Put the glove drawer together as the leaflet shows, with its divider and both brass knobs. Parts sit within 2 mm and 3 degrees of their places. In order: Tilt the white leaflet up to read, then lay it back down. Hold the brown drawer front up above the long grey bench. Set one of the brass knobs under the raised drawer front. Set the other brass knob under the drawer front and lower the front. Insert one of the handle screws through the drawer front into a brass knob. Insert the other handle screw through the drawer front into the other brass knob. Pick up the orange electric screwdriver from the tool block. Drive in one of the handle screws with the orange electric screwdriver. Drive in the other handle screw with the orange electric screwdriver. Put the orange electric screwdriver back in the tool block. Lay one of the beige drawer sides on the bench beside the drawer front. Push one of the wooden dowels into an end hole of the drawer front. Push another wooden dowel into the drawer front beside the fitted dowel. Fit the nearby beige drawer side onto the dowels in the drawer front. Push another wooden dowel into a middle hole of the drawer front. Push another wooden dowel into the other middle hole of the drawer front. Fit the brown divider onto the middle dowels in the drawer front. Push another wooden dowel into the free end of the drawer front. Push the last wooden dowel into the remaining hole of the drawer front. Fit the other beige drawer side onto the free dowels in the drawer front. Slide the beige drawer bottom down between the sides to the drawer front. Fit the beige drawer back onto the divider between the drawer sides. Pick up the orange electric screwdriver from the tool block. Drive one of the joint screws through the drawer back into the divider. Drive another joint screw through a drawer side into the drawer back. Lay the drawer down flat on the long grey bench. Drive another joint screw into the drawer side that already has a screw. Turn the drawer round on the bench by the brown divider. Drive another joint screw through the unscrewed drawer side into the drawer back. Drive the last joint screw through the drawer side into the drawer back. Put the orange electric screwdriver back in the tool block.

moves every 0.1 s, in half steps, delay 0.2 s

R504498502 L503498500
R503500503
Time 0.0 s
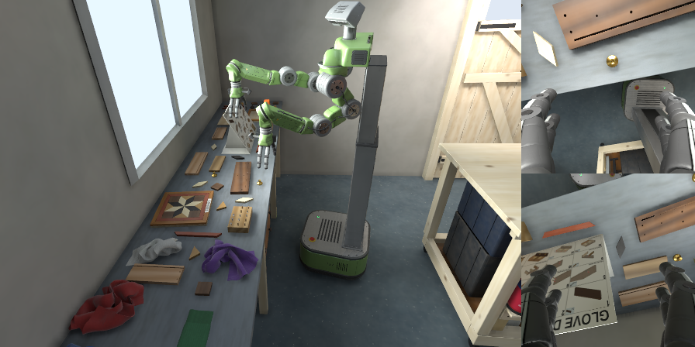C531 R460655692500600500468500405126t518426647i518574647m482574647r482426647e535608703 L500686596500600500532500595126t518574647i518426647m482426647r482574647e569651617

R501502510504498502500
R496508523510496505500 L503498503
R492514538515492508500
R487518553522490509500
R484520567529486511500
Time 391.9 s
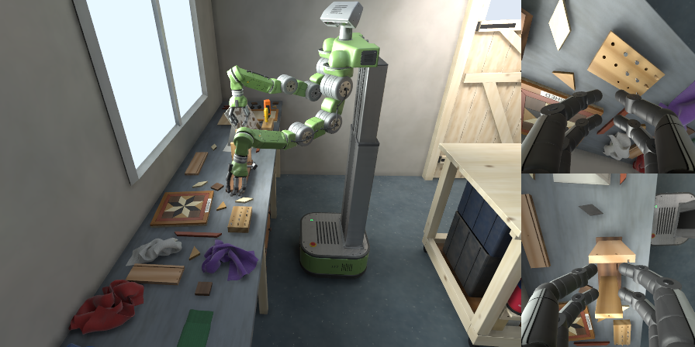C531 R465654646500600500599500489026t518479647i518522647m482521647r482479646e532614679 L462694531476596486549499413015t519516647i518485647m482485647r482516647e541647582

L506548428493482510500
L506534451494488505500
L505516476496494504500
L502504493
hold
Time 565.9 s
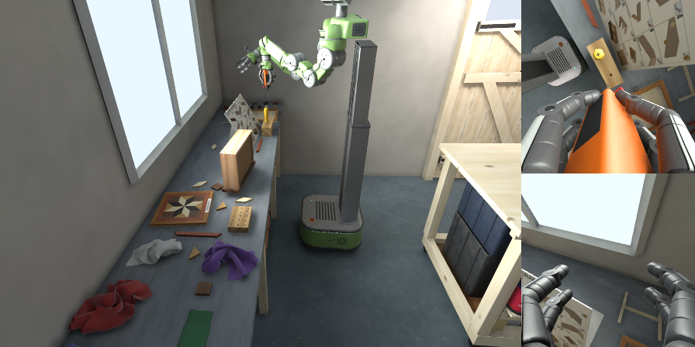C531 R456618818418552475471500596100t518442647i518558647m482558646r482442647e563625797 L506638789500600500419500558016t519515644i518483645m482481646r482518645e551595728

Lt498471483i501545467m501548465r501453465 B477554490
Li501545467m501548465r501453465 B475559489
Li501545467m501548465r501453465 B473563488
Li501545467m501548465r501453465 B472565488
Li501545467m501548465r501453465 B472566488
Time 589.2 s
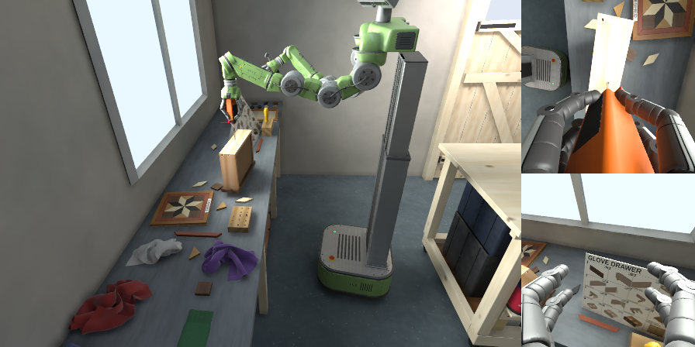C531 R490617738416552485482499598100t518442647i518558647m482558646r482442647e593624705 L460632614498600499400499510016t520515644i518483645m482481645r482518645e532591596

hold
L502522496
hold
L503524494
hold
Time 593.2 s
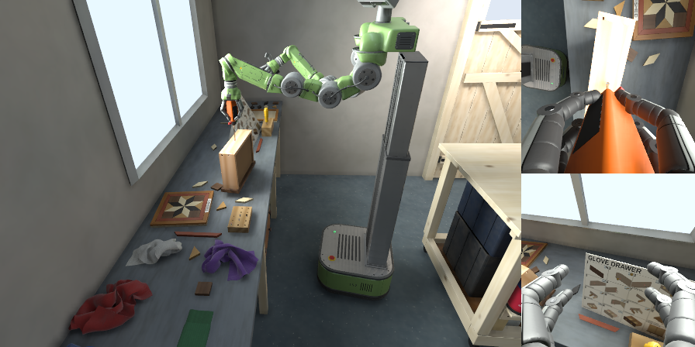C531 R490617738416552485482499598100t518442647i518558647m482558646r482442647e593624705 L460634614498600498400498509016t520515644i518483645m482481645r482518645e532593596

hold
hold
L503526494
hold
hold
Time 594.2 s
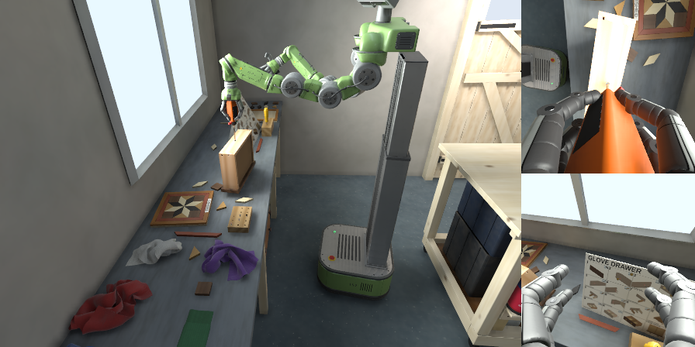C531 R490617738416552485482499598100t518442647i518558647m482558646r482442647e593624705 L460635614498600499400498509016t520515644i518483645m482481645r482518645e532593596

hold
L502528496
hold
hold
L504528496
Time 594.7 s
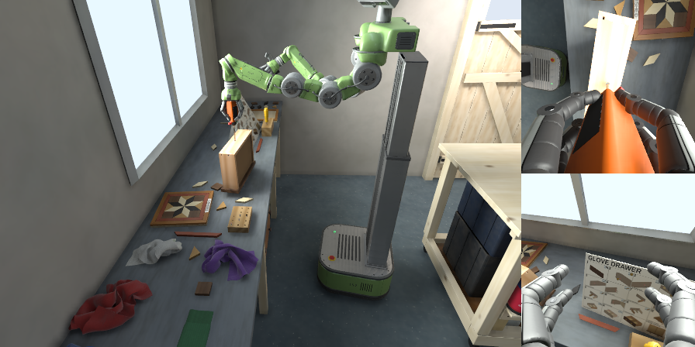C531 R490617738416552485482499598100t518442647i518558647m482558646r482442647e593624705 L460635614498600499400498509016t520515644i518483645m482481645r482518645e532593596

hold
hold
L503528494
hold
hold
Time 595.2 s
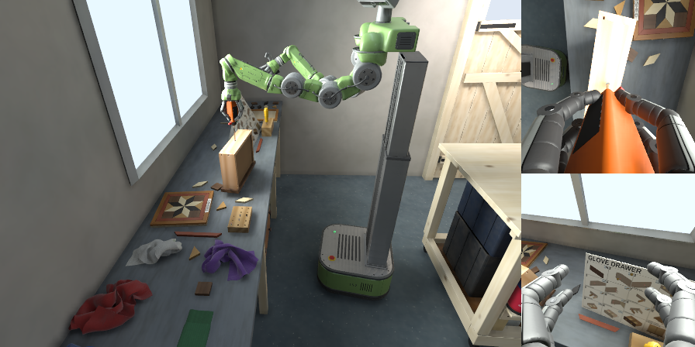C531 R490617738416552485482499598100t518442647i518558647m482558646r482442647e593624705 L460635614498600498400498509016t520515644i518483645m482481645r482518645e532593596

hold
L503528494
hold
hold
hold
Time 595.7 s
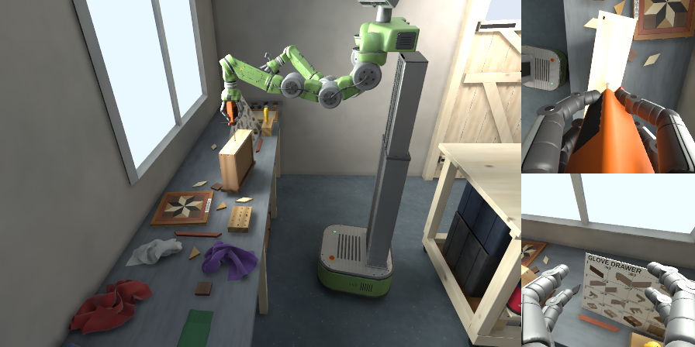C531 R490617738416552485482499598100t518442647i518558647m482558646r482442647e593624705 L460635614498600499400498509016t520515644i518483645m482481645r482518645e532594596

L502528496
hold
L504528496
hold
hold
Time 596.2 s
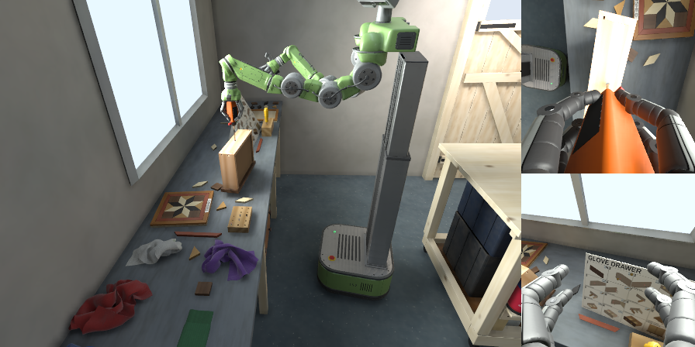C531 R490617738416552485482499598100t518442647i518558647m482558646r482442647e593624705 L459635614498600499400498509016t520515644i518483645m482481645r482518645e532594596

hold
hold
L503530494
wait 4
L502532496
hold
hold
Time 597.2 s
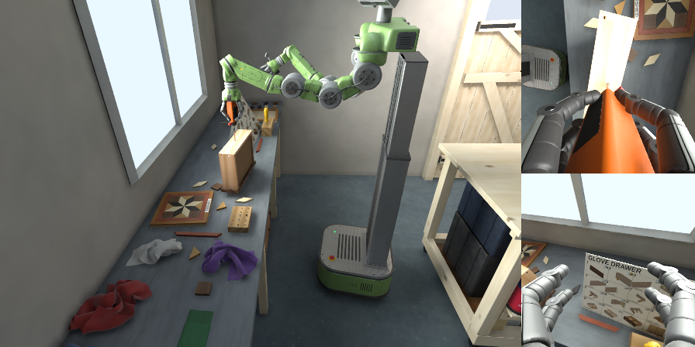C531 R490617738416552485482499598100t518442647i518558647m482558646r482442647e593624705 L460635614498600499400498509016t520515644i518483645m482481645r482518645e532594596

L503516494
L503502494
L502486496
L507470499
L524454505
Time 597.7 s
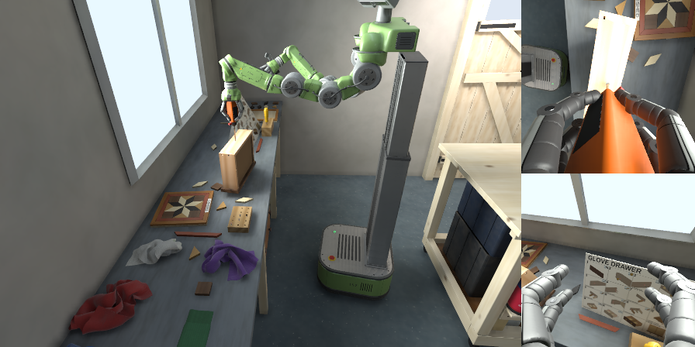C531 R490617738416552485482499598100t518442647i518558647m482558646r482442647e593624705 L460635614499600498400499509016t520515644i518483645m482481645r482518645e532593596

L546450517500502500500
L578466536499502499500
L602490550497502497500
L611520557
L610542559500500497500
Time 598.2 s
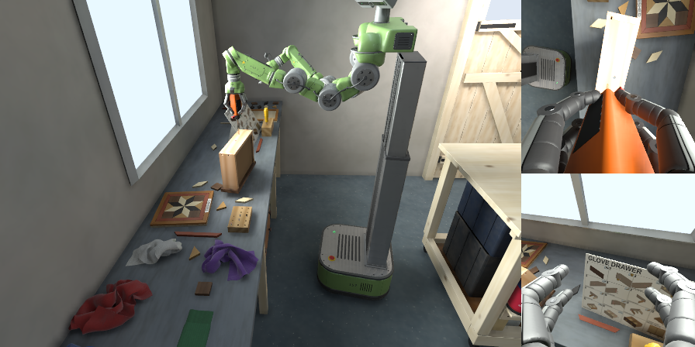C531 R489617737416552485482499598100t518442647i518558647m482558646r482442647e594624704 L467627618499600498401500511016t520515644i518483645m482481645r482518645e538588598

L606562554501500499500
L602570553
L599574550501500499500
L600574548
L600574548
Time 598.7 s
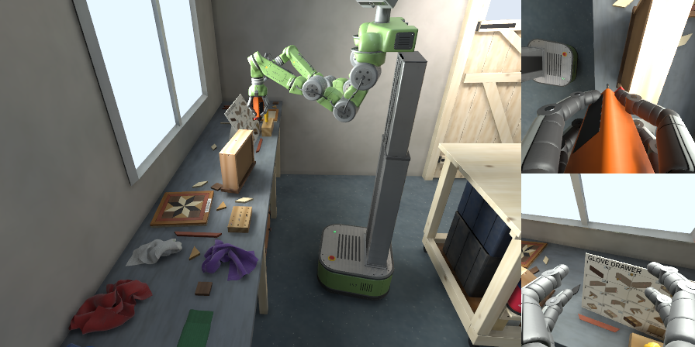C531 R489617738416552485482500598100t518442647i518558647m482558646r482442647e593624705 L494638633499600498401499511016t520515644i518483645m482481645r482518645e561600600

L602572550
L600572551
L599572550502500496500
L593568544
L584560537504500499500
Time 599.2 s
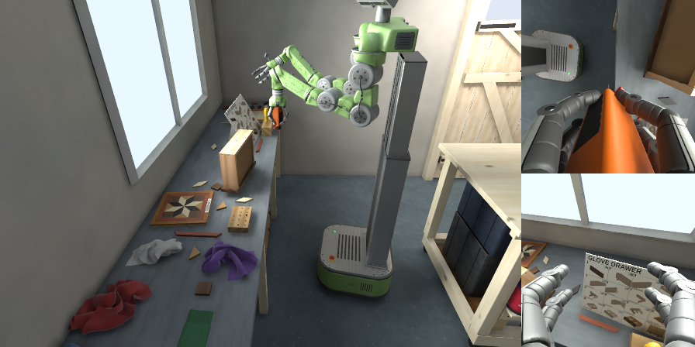C531 R489617738416552485482499598100t518442647i518558647m482558646r482442647e593624705 L519657646499600498401499511016t520515644i518483645m482481645r482518645e578614600

L564546527
L548532518
L525514509
L510504502
hold
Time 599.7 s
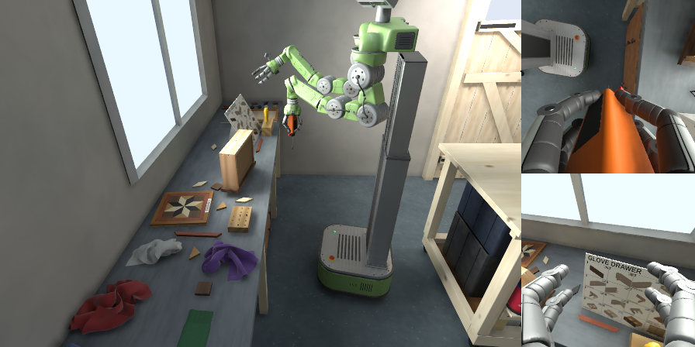C531 R489617738416552485482499598100t518442647i518558647m482558646r482442647e593624705 L538672656500600499401500511016t520515644i518483645m482481645r482518645e588622598

hold
hold
hold
L502496496
L500496497
hold
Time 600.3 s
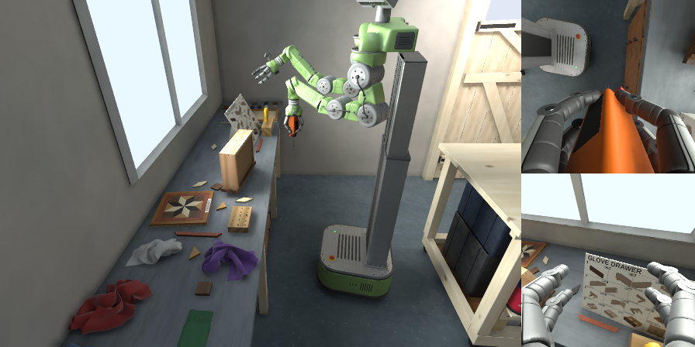C531 R489617738416552485482499598100t518442647i518558647m482558646r482442647e593624705 L539673656500600500401500511016t520515644i518483645m482481645r482518645e589623598

L500498497
hold
hold
B500502500
B501506500
B503514500
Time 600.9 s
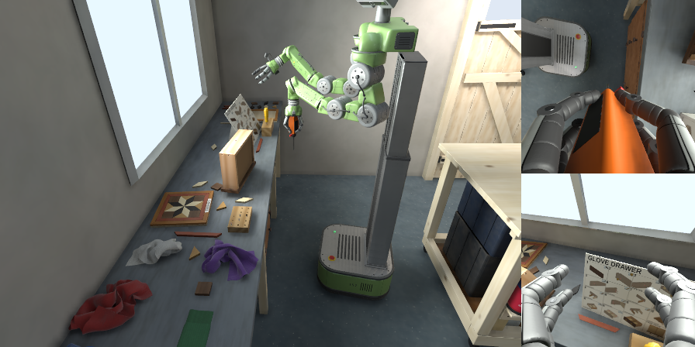C531 R489617738416552485482499598100t518442647i518558647m482558646r482442647e593624705 L539673656500600500401500511016t520515644i518483645m482481645r482518645e589623598

B506521500
B508529500
B509536501
B510543501
B511548500
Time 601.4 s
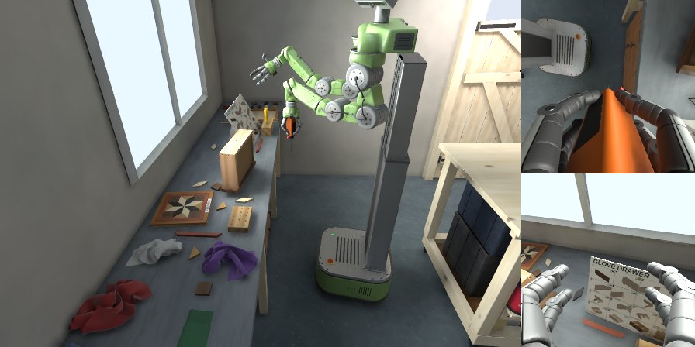C531 R485617729416552485482500598100t518442647i518558647m482558646r482442647e589624697 L534673647500600500401500511016t520515644i518483645m482481645r482518645e585623591

B513553500
B514558500
B515562501
B516565501
B517568501
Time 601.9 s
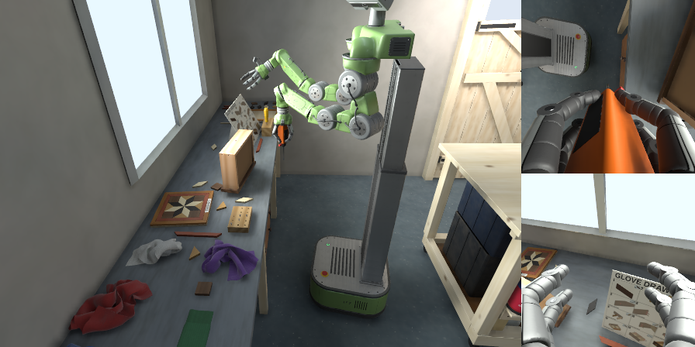C531 R471617704416552485482499598100t518442647i518558647m482558646r482442647e576624674 L521673623500600500401500511016t520515644i518483645m482481645r482518645e572623567

B518571500
B517572500
B517572501
B517571501
B518570501
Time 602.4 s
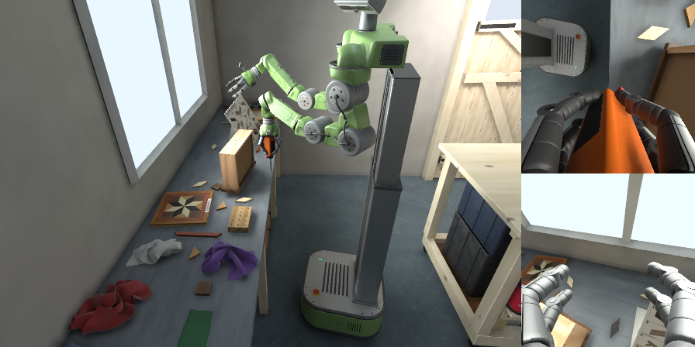C531 R452618671416552485482499598100t518442647i518558647m482558646r482442647e558624642 L502673589500600500401500511016t520515644i518483645m482481645r482518645e554623535

B517568500
B516565500
B515561500
B514558501
B513553501
